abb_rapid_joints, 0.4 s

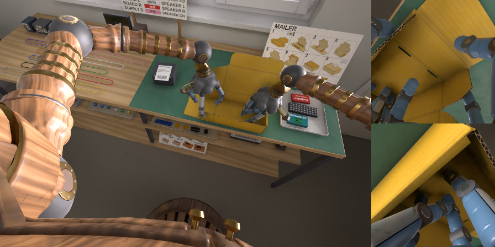R joints 48 72 -102 97 79 -71 -40, 675 -171 793, 0 22 -98, -1 98 22, 0, tips 0 28 160, 32 6 190, -1 37 191, -30 4 190. L joints 34 84 -108 97 86 -63 -26, 677 65 825, 1 -18 -98, 0 98 -18, 86, tips 0 56 179, 86 0 179, 0 -50 179, -90 0 179. Torso joints 313. Base. Camera 101 18 1542, 50 14 -86, 26 -97 0
T_ROB_R: MoveAbsJ [48.1,72.4,-101.7,97.1,78.9,-71.1,-40.3], vmax, fine, tool0;
T_ROB_R: g_MoveTo 0.0;
T_ROB_R: Set_thumb [0.0,27.7,160.4];
T_ROB_R: Set_index [32.3,5.6,189.6];
T_ROB_R: Set_middle [-1.1,37.4,190.8];
T_ROB_R: Set_ring [-30.3,3.9,189.6];
T_ROB_L: MoveAbsJ [33.8,84.2,-108.1,96.9,86.0,-63.3,-26.2], vmax, fine, tool0;
T_ROB_L: g_MoveTo 86.4;
T_ROB_L: Set_thumb [0.0,55.7,179.3];
T_ROB_L: Set_index [85.8,0.0,178.9];
T_ROB_L: Set_middle [0.1,-50.3,179.1];
T_ROB_L: Set_ring [-89.7,0.0,178.8];
Set_torso [312.7];
Set_base [0.0,0.0,0.0];

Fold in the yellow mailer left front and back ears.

T_ROB_R: MoveAbsJ [47.8,71.9,-102.3,96.5,78.3,-70.7,-40.3], vmax, fine, tool0;
T_ROB_R: Set_thumb [0.0,28.8,159.4];
T_ROB_R: Set_index [31.4,3.0,189.5];
T_ROB_R: Set_middle [-1.1,32.3,189.7];
T_ROB_R: Set_ring [-32.3,0.9,189.6];
T_ROB_L: MoveAbsJ [37.8,81.1,-106.3,97.1,88.3,-59.2,-31.5], vmax, fine, tool0;
T_ROB_L: g_MoveTo 25.3;
T_ROB_L: Set_thumb [0.0,30.8,169.3];
T_ROB_L: Set_index [38.6,0.0,172.5];
T_ROB_L: Set_middle [0.1,-10.9,161.1];
T_ROB_L: Set_ring [-41.4,-0.1,173.7];
Set_torso [311.9];
Set_base [-0.1,0.0,0.0];
